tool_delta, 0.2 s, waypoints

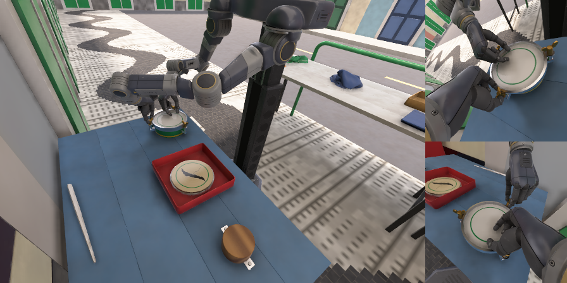R -162 510 830, 34 89 -32, -67 -1 -74, 13, tips 19 27 123, 17 65 124, 6 43 73, -10 41 65, -21 40 58. L -255 498 741, 0 100 0, -22 0 -98, 7, tips 15 -31 124, 15 -62 126, 6 -44 74, -10 -40 66, -22 -39 60. Base. Camera 577, 4 64 77, 100 -7 0

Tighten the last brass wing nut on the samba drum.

R494499508501499501510t496494501i499507502m500500500r500500500l500500500 L500499486500500506499t499499501i500501500m500500500r500500501l500500500 B500500500
